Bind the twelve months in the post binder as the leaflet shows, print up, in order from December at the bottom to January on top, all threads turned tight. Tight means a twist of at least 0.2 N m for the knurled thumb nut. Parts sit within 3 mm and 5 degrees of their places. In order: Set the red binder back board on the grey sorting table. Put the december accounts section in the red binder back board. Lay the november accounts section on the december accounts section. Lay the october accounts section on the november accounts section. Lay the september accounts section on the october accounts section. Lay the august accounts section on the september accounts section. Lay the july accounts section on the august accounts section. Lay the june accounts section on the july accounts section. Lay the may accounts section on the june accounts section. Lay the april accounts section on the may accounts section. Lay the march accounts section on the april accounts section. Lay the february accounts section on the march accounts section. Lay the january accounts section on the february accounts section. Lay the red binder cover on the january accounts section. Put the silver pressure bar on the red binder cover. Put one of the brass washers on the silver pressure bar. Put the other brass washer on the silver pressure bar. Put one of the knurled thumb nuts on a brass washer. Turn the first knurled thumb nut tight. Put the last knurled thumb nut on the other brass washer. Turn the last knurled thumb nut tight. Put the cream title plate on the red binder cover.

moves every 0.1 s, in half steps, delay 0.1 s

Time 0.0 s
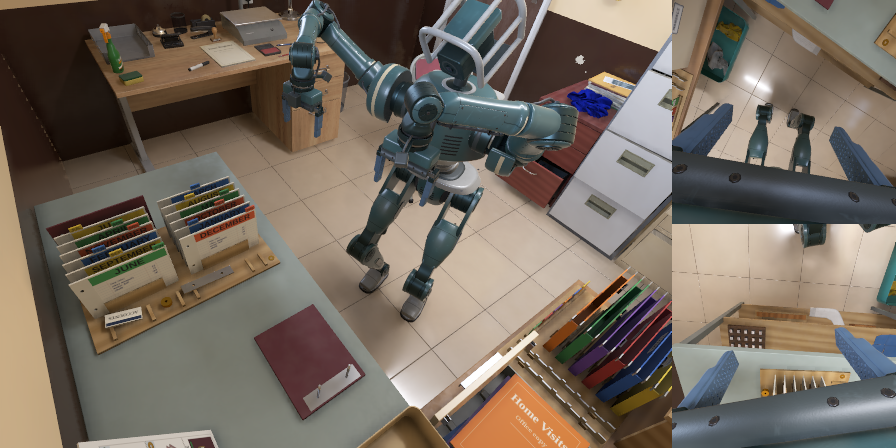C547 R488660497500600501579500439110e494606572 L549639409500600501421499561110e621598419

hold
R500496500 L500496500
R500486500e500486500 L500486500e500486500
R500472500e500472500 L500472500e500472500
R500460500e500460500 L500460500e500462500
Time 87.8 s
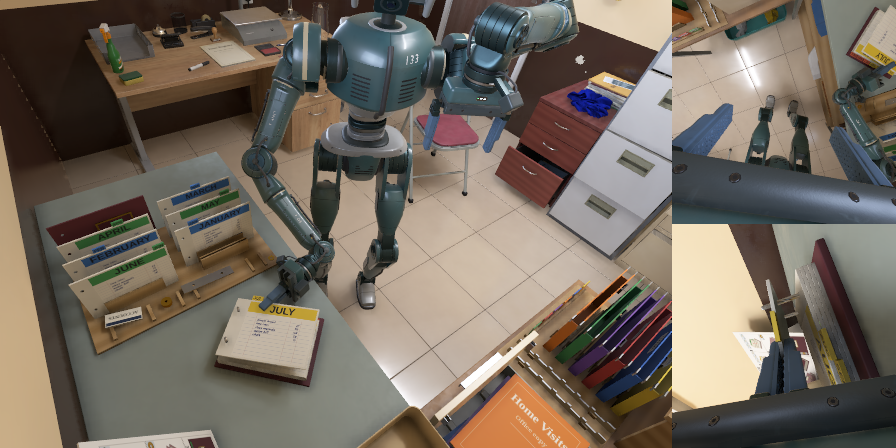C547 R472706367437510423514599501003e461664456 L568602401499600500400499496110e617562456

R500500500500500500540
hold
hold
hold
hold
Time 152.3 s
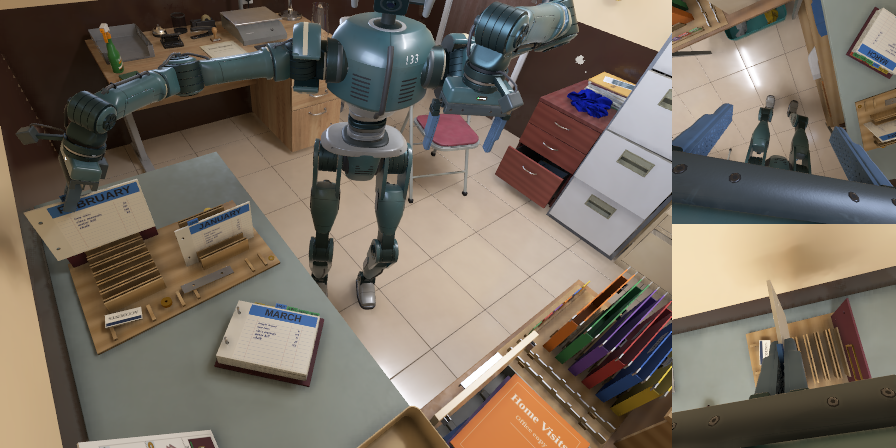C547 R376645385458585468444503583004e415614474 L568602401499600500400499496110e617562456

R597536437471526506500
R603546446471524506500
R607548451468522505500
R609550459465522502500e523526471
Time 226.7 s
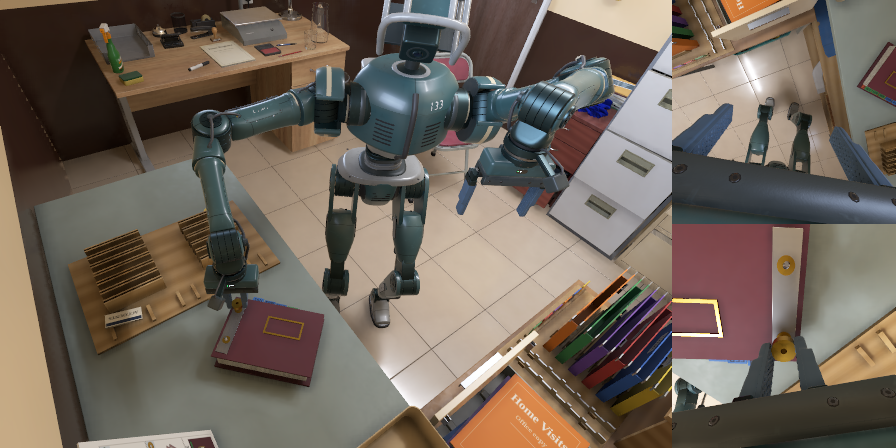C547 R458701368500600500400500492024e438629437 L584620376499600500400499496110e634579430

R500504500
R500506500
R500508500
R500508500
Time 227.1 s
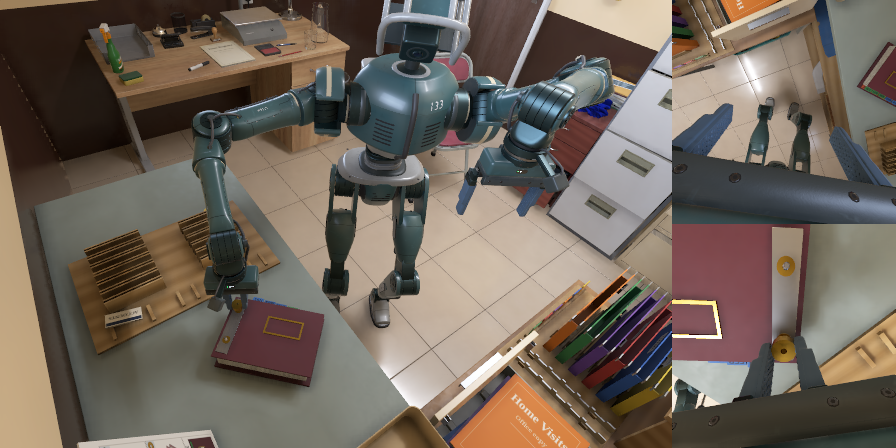C547 R458702368500600500400500492024e438629437 L584620376499600500400499496110e634579430

R500508500
R500508500
R500506500
hold
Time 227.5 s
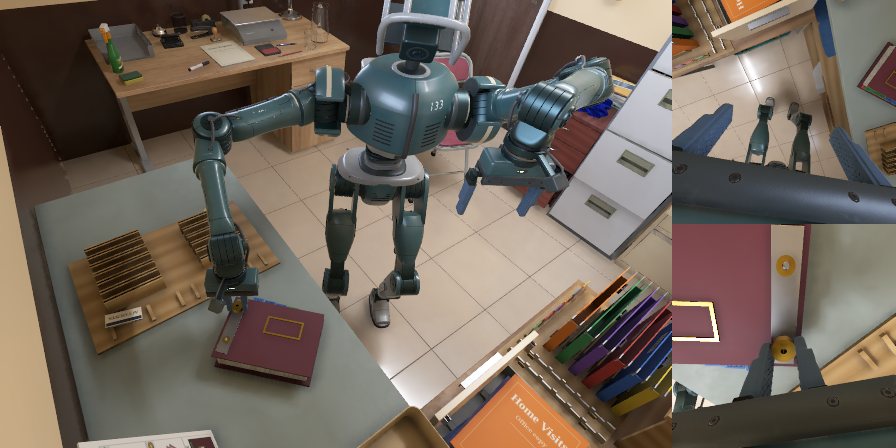C547 R458704368500600501400500492024e439630437 L584620376499600500400499496110e634579430

hold
R500502500500522500504
R500502500498546501500
R502502499498574501500
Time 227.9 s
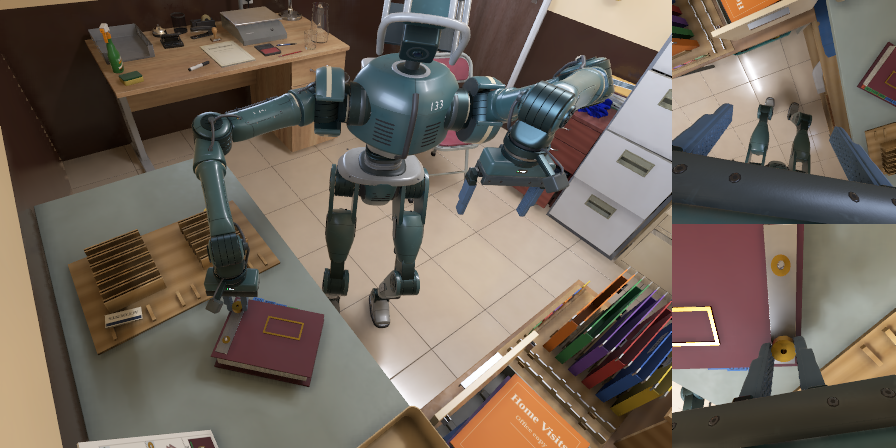C547 R458704368500600501400500503024e439630437 L584620376499600500400499496110e634579430

R502502499499594498500e499494498
R502502499499604498500
R502502499500608500500
R502502499500608500500
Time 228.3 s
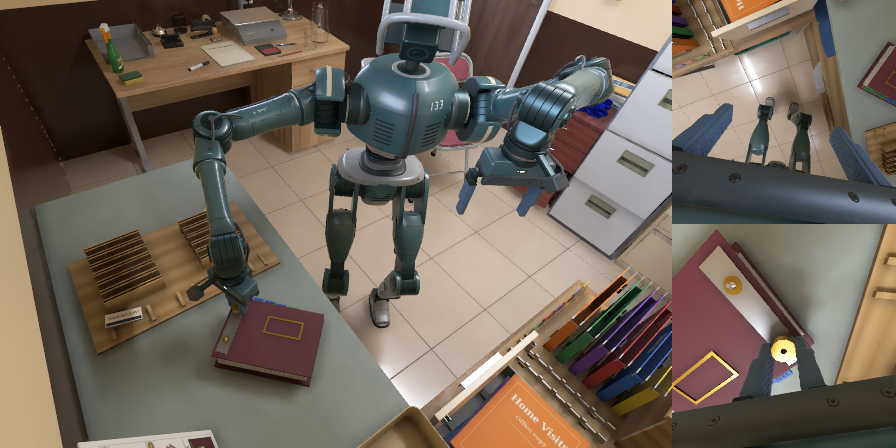C547 R459704368500600500424500565024e439629437 L584620376499600500400499496110e634579430

R502502499499606498500
R500502500499606498500
R499502498499606498500e501494498 Le500500500
R499502498500608500500
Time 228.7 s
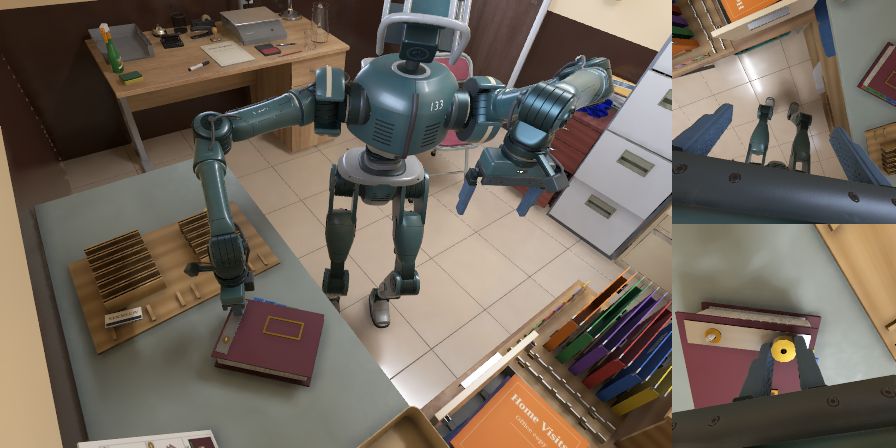C547 R459704367500600500492500600024e439629437 L584620376499600500400499496110e634579430

R499502498500604500500
R499502498500584500500
R500502500500558500510
R500502500500512500509
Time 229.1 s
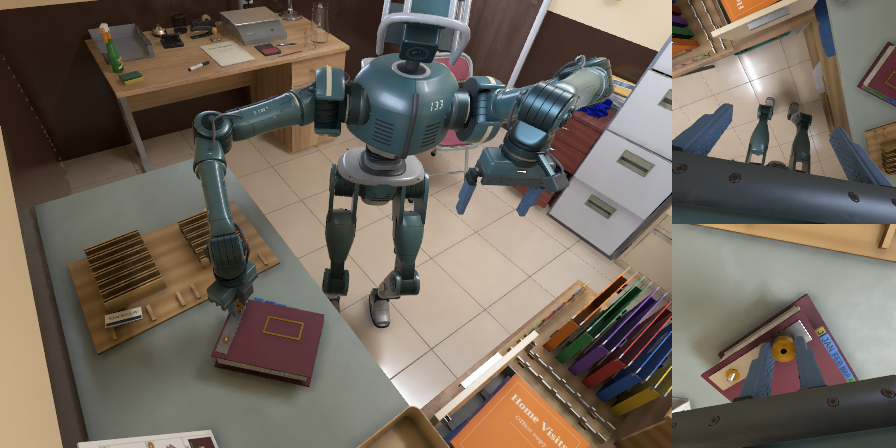C547 R459704367500600501556499583026e439629436 L584620376499600500400499496110e634579430

R498500501500466500500
R498500501500424500500
R498500501500400500500
R500500500500390500500
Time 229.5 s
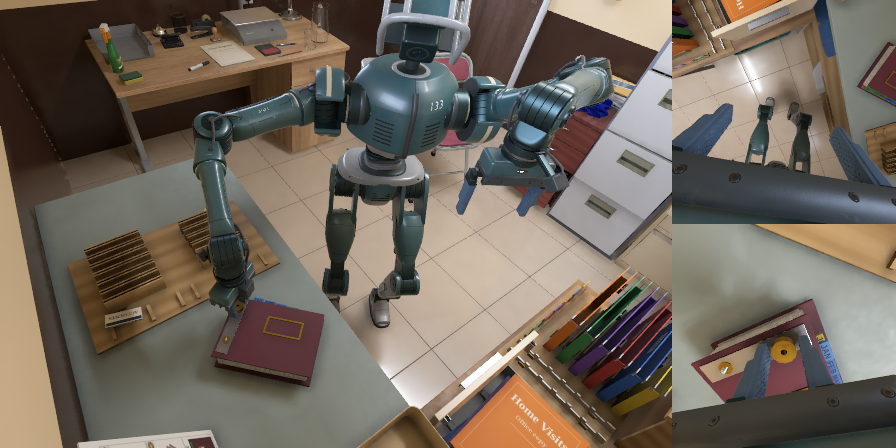C547 R458705367500600501527499596033e439629436 L584620376499600500400499496110e634579430

R500498500500388500500e498496501
R500500500500388500500
R502500499500388500500
R500500500500390500500
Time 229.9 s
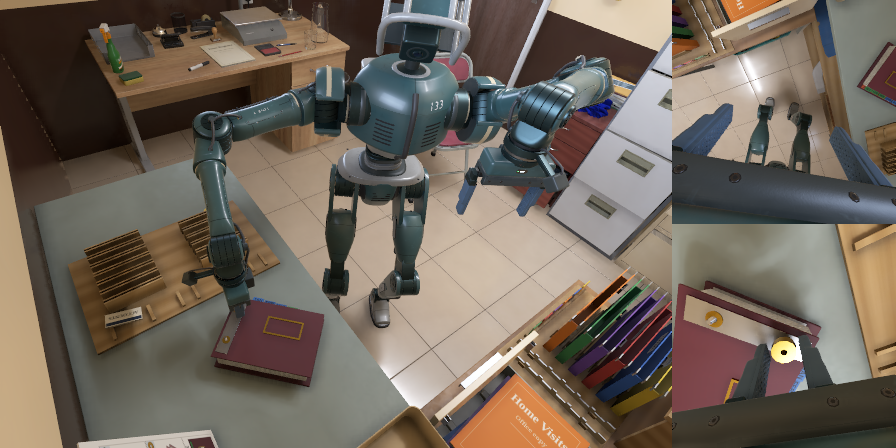C547 R458704367500600500448500586033e439629437 L584620376499600500400499496110e634579430

R500500500500390500500
R500500500500388500500
R500500500500388500500e499494498
R500500500500388500500
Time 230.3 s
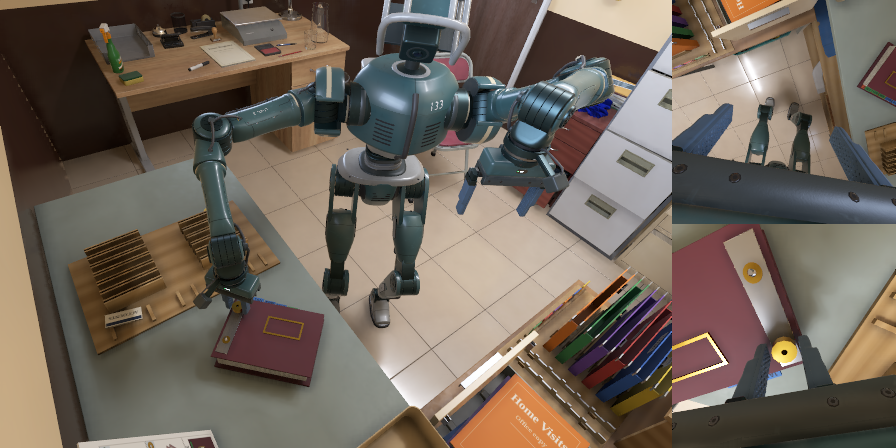C547 R459704367500600500402500521033e439630437 L584620376499600500400499496110e634579430

R500500500500390500500
R500500500500390500500
R500500500500388500500
R500500500500388500500
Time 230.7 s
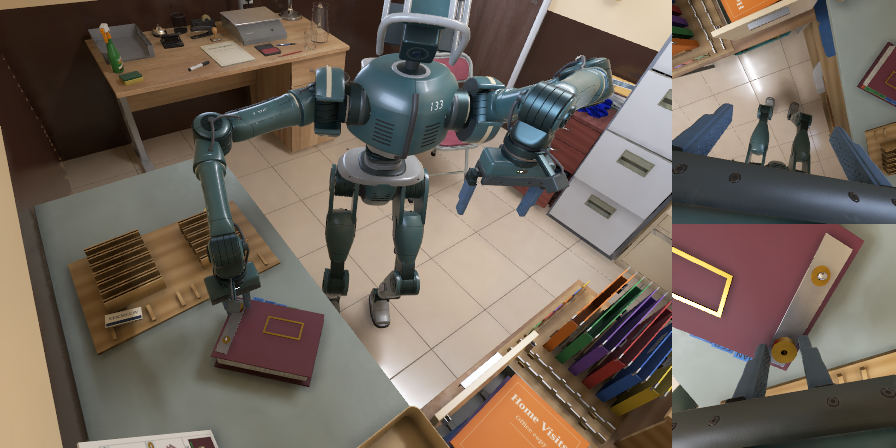C547 R458704367500600500418500443033e439630437 L584620376499600500400499496110e634579430

R500500500500390500500
R500500500500390500500e499496502
R500500500500388500500
R500500500500388500500
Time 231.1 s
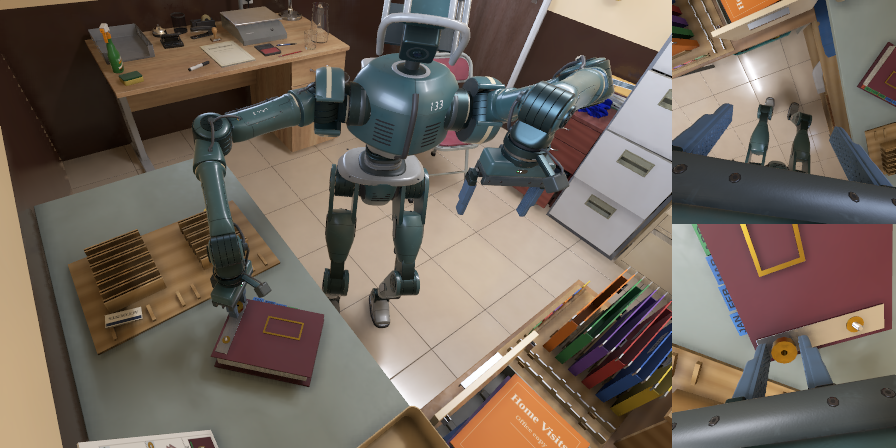C547 R458704367501600500485500401033e438630437 L584620376499600500400499496110e634579430

R500502500501388502500
R500500500501388502500
R500500500500388500500
R500500500500388500500e499496502
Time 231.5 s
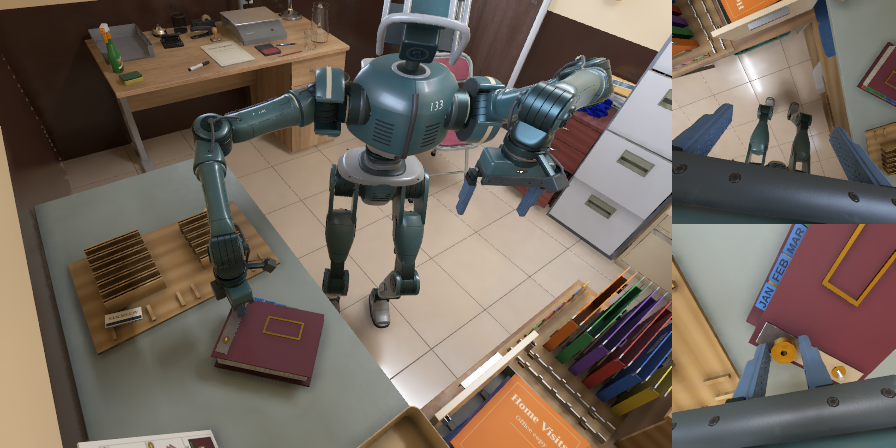C547 R459704367500600500562500422033e438631437 L584620376499600500400499496110e634579430

R498500501500392500500
R500500500500412500500
R500500500500436500500
R500500500500466500500
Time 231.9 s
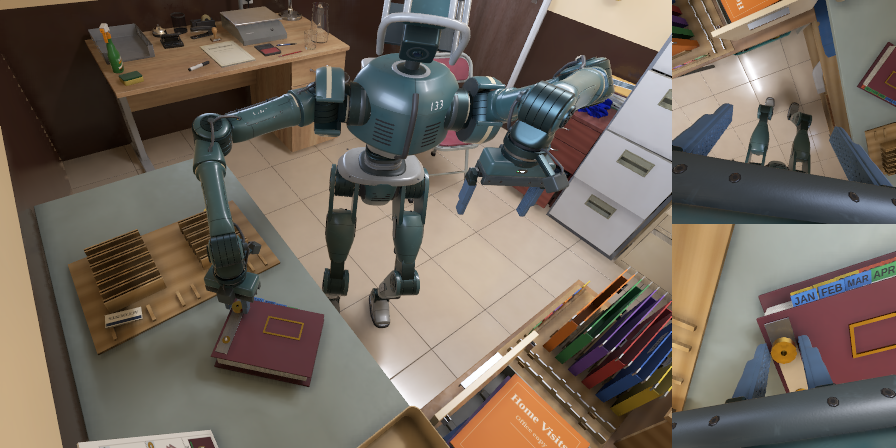C547 R458705367501600500598499481033e438631437 L584620376499600500400499496110e634579430

hold
R500500500500498500500
hold
hold
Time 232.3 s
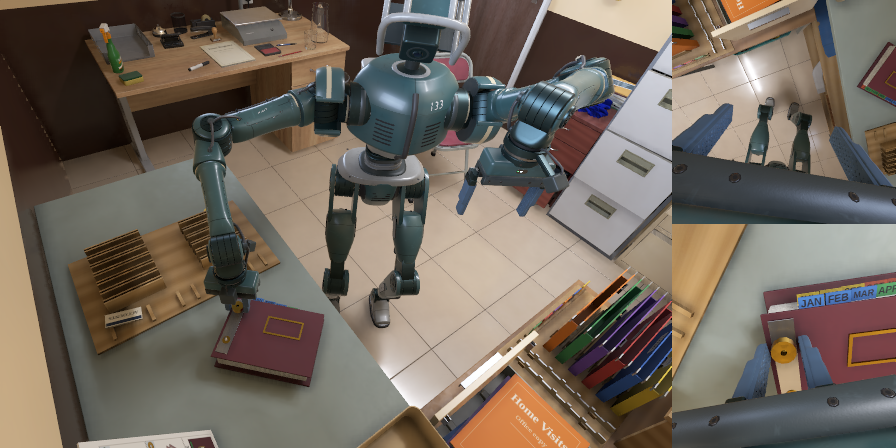C547 R458704367501600500600499491033e438631437 L584620376499600500400499496110e634579430

R500500500500524500484
R500500500500550500500
R500500500500578500500
R500500500500598500500e500494500
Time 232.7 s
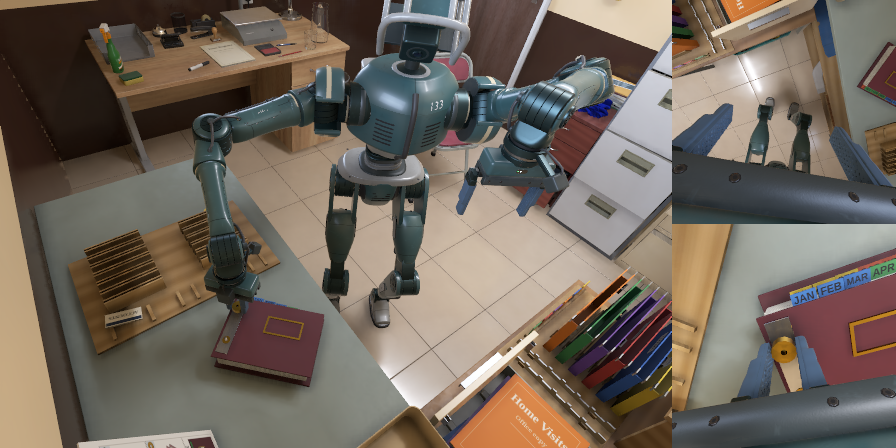C547 R458704367501600500595499467026e438631437 L584620376499600500400499496110e634579430

R500500500500608500500
R500500500500612500500
R500500500499612498500
R500500500499612498500
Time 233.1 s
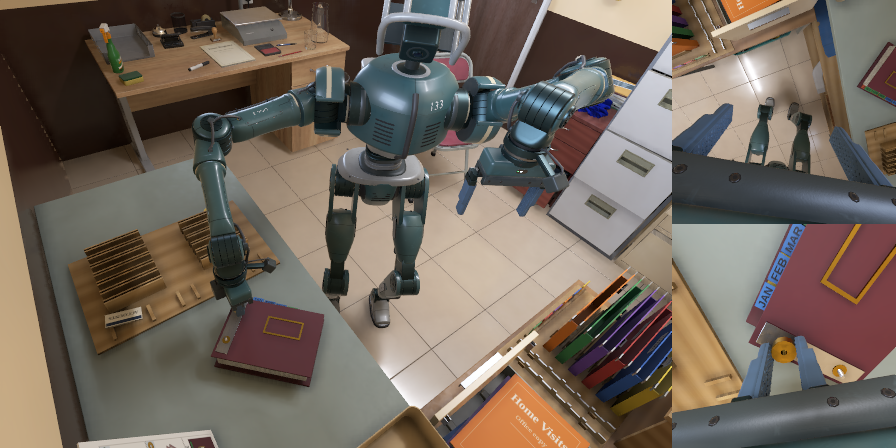C547 R458704367500600500543500410026e438630437 L584620376499600500400499496110e634579430

R500500500500610500500e500494500
R500500500500612500500
R500500500500614500500
R500500500500610500500
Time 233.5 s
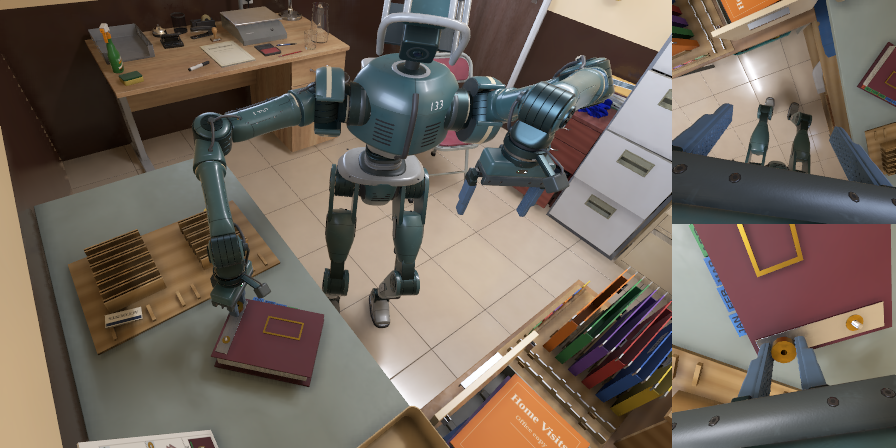C547 R458704367500600500463500407026e439630437 L584620376499600500400499496110e634579430

R500500500499610498500
R500500500499612498500e499494498
R500500500500612500500
R500500500500612500500
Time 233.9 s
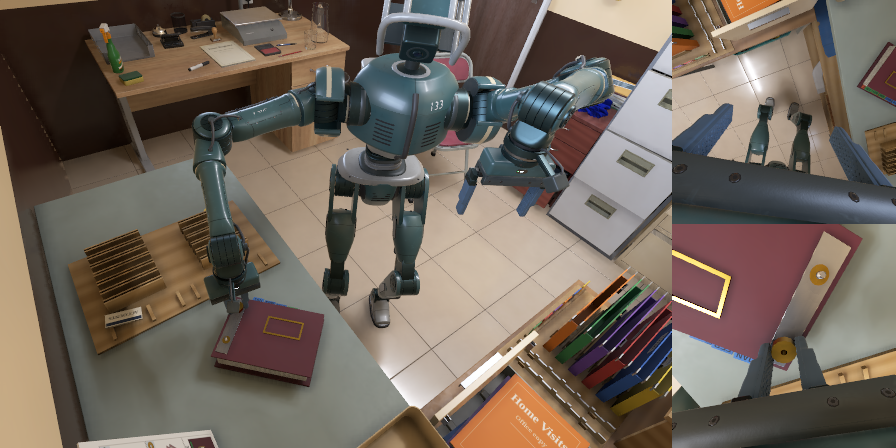C547 R458704367501600500407501463026e439630437 L584620376499600500400499496110e634579430

R500500500500612500500
R500500500500612500500
R500500500500612500500
R500500500500610500500e498492501
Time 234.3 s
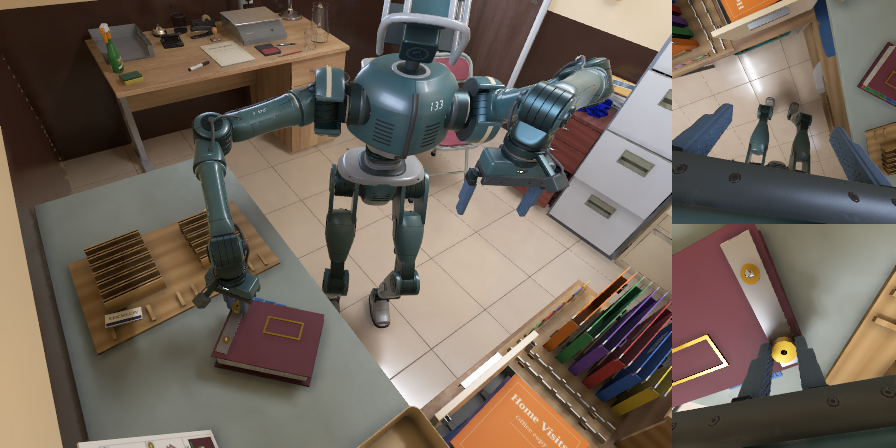C547 R458705367500600500410500543026e439630437 L584620376499600500400499496110e634579430

R500500500500610500500
R500500500500612500500
R500500500500612500500
R500498500500612500500
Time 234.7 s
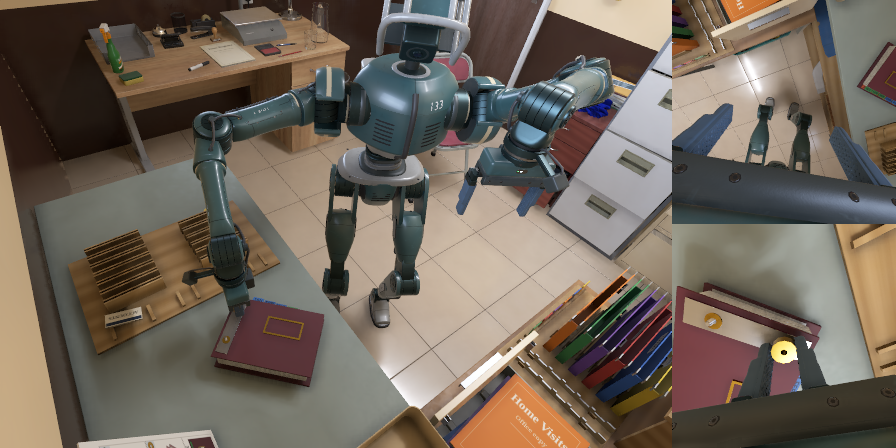C547 R458705367500600501469500595026e439629436 L584620376499600500400499496110e634579430

R500498500498612501500
R500498500498608501500e498496501
R500498500499588498500
R500498500499560498510
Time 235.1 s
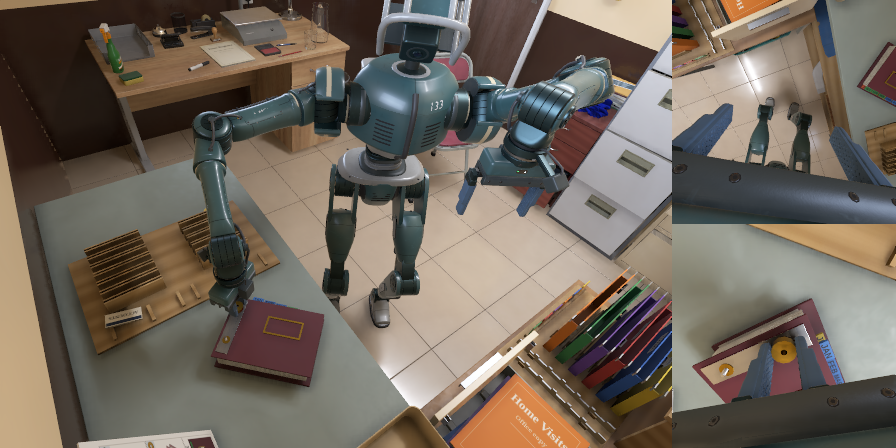C547 R458705367500600501546499589026e439629437 L584620376499600500400499496110e634579430

R500498500500512500507
R500500500500466500500
R500502500500426500500
R500500500500400500500
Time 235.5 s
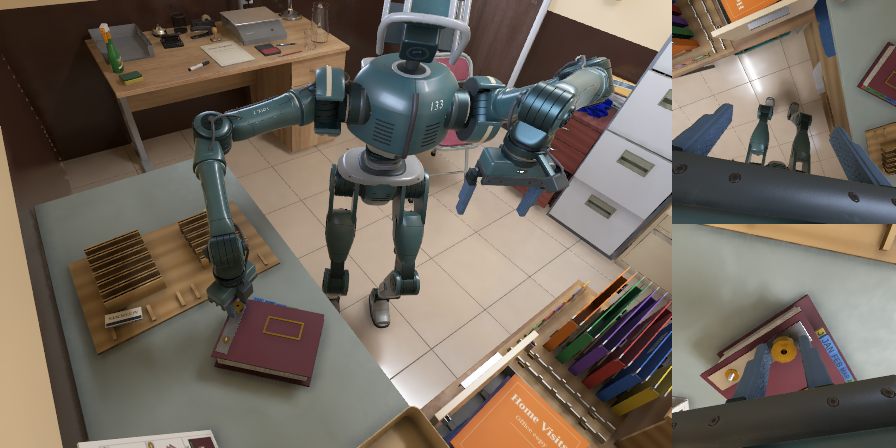C547 R458704367501600500545499589033e439629437 L584620376499600500400499496110e634579430

R500500500500390500500e499496498
R500500500500388500500
R500500500498388501500
R500500500500390500500
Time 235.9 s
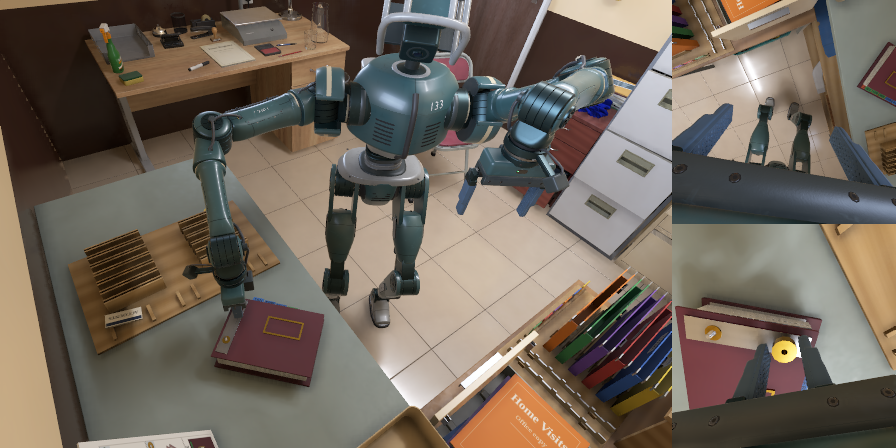C547 R458704367501600500467500594033e439629437 L584620376499600500400499496110e634579430

R500500500501388502500
R502500499501388502500
R500500500500390500500e499496498
R500500500500388500500
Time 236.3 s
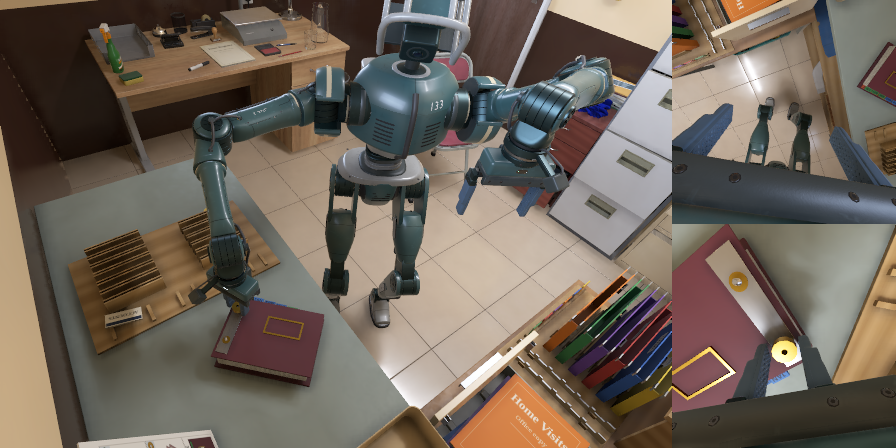C547 R459704367500600500409500540033e439630437 L584620376499600500400499496110e634579430

R500500500500388500500
R500500500500388500500
R500500500500388500500
R500500500500390500500
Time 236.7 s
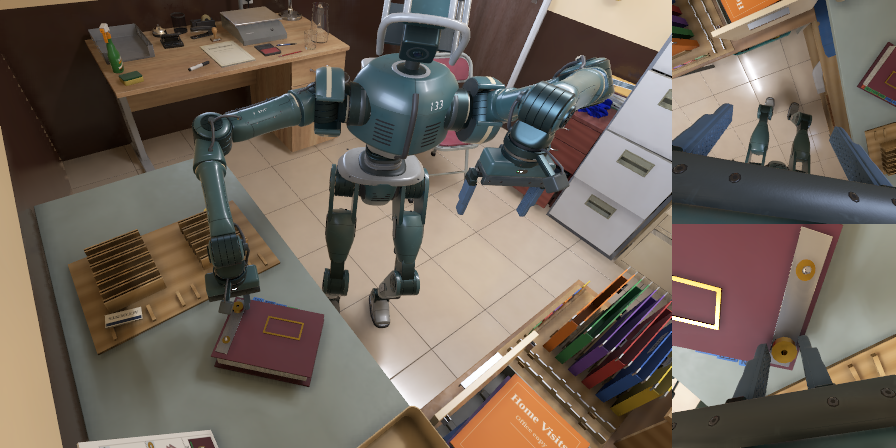C547 R458704367500600500408500461033e439630437 L584620376499600500400499496110e634579430

R500500500500388500500
R498500501500390500500e499494498
R500500500501388502500
R502500499500390500500
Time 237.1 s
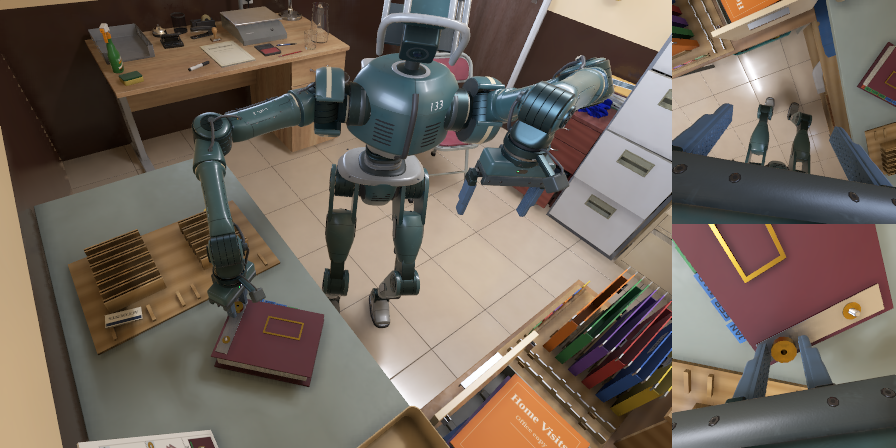C547 R458704367500600500465500406033e438630437 L584620376499600500400499496110e634579430

R500500500500388500500
R498500501500388500500
R500500500500388500500
R500500500501390502500
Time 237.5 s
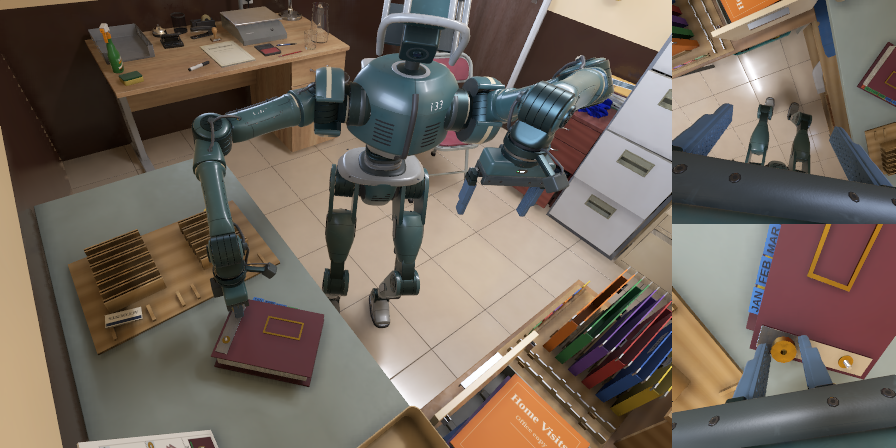C547 R458704367501600500545499411033e438630437 L584620376499600500400499496110e634579430

R500500500501388502500
R500500500500392500500e500496500
R500500500500412500500
R500500500500436500500
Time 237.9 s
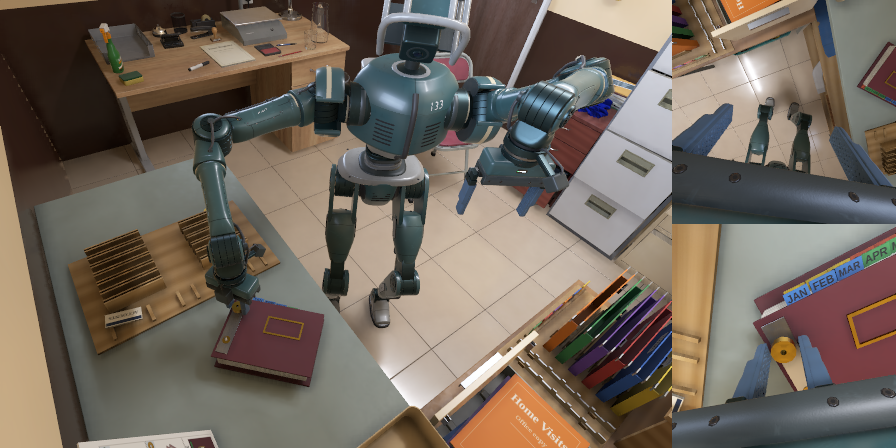C547 R458704367501600500595499469033e438631437 L584620376499600500400499496110e634579430

R500502500500464500500
R500500500
hold
hold
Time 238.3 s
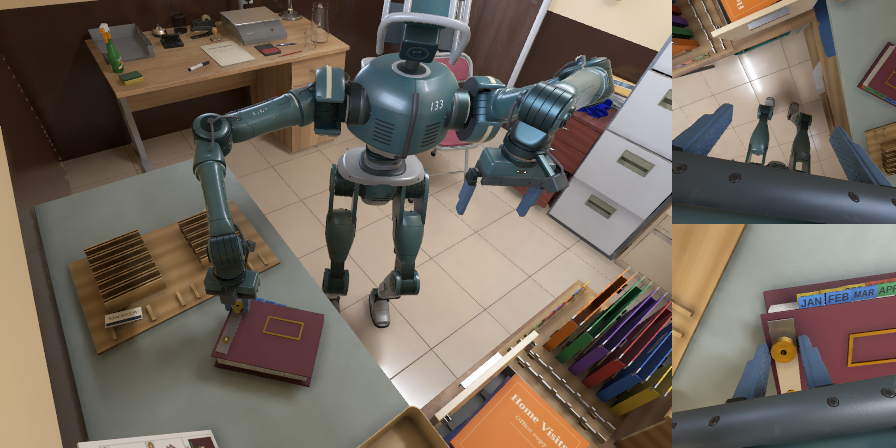C547 R458704367501600500600499491033e438631437 L584620376499600500400499496110e634579430

hold
R500500500500524500485
R500500500500550500500
R500500500500578500500
R500500500500598500500
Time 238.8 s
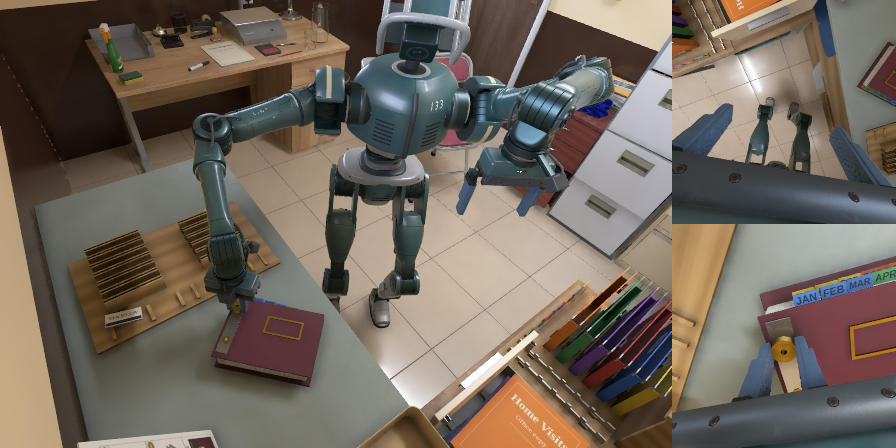C547 R458704367501600500597499474025e438631437 L584620376499600500400499496110e634579430

R500500500500608500500e500494500
R500500500500612500500
R500500500499612498500
R500500500499612498500
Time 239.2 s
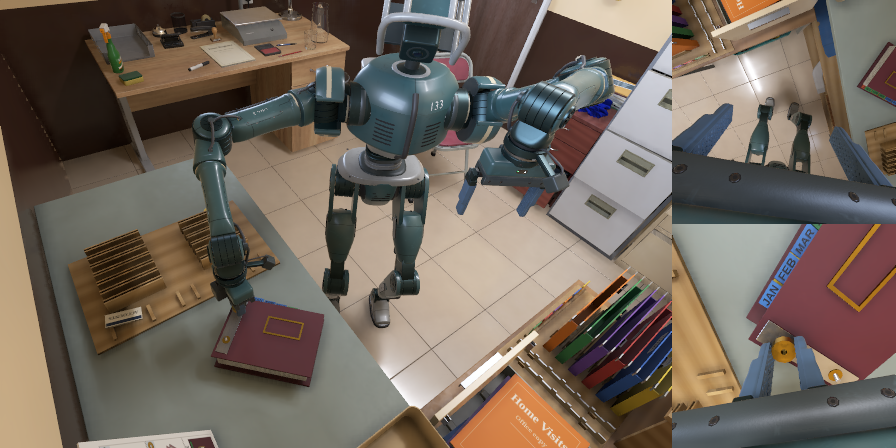C547 R458704367500600500552500415024e438630437 L584620376499600500400499496110e634579430

R500500500499612498500
R502500499500612500500e501494498
R502500499499612498500
R500500500499612498500
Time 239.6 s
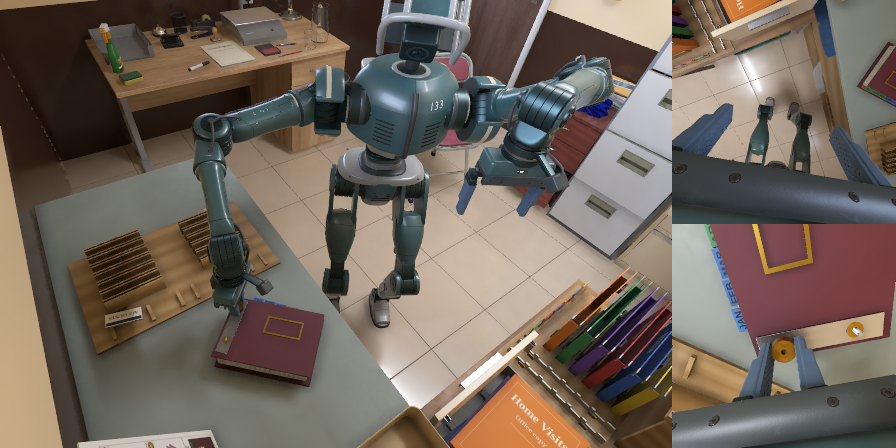C547 R458704367500600500473500404024e439630437 L584620376499600500400499496110e634579430

R500500500500610500500
R500500500500610500500
R500500500500612500500e500496500
R500500500500612500500
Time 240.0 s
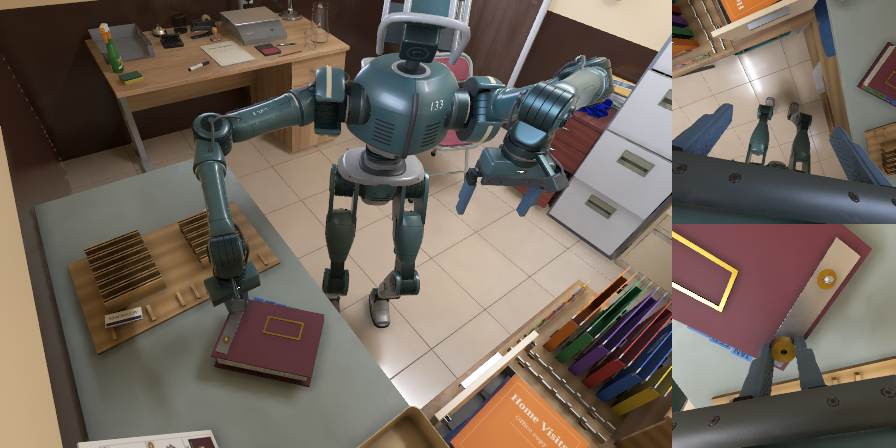C547 R458704367500600500411500453024e439630437 L584620376499600500400499496110e634579430

R500500500500610500500
R500500500498612501500
R500500500498614501500e499496498
R500500500500612500500
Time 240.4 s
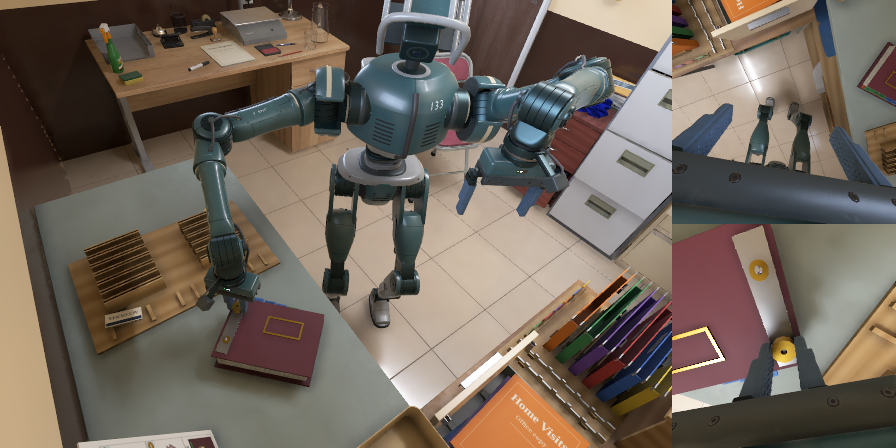C547 R458705367500600500406500533024e439630437 L584620376499600500400499496110e634579430

R500500500499610498500
R500500500499610498500
R500500500500610500500
R500500500500612500500e499494498
